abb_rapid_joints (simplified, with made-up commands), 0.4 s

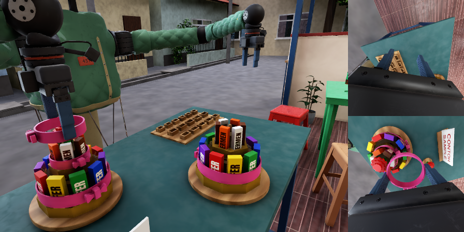R joints 99 74 -92 119 -85 95 -34, 634 -429 236, -1 0 -100, 98 -20 0, 92. L joints 97 64 -87 104 -85 98 -82, 749 422 267, 0 0 -100, 85 -53 0, 62. Torso joints 626. Base. Camera 1057 -617 391, -56 76 -34, 81 58 -4
T_ROB_R: MoveAbsJ [99.3,74.5,-92.0,119.4,-84.6,94.8,-33.5], v10, fine, tool0;
T_ROB_R: g_MoveTo 91.6;
T_ROB_L: MoveAbsJ [96.6,64.2,-87.0,103.9,-85.3,97.6,-82.1], v10, fine, tool0;
T_ROB_L: g_MoveTo 62.2;
Set_torso [626.0];
Set_base [0.0,0.0,0.0];

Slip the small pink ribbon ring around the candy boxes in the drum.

T_ROB_R: MoveAbsJ [101.0,64.0,-91.8,114.4,-82.3,95.0,-10.7], v300, fine, tool0;
T_ROB_R: g_MoveTo 86.8;
T_ROB_L: MoveAbsJ [96.8,64.2,-86.9,103.9,-85.2,97.8,-82.1], v10, fine, tool0;
Set_torso [623.4];
